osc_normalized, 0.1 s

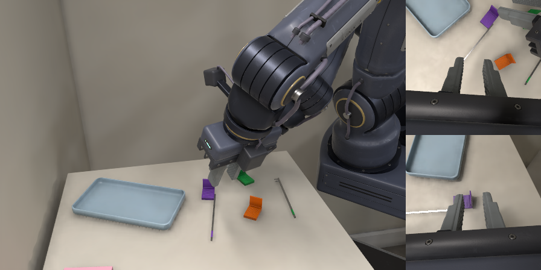R 270 447 64, 61 36 -71, 52 -85 1, 26. L 194 550 122, 39 -18 -90, -42 -91 0, 26. Camera -82 991 471, 52 -72 -47, -82 -58 -2

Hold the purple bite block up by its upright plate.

[0.023, 0.021, -0.059, 0.014, 0.001, -0.001, 0.53, 0.000, 0.000, 0.000, 0.000, 0.000, 0.000, 0.52]
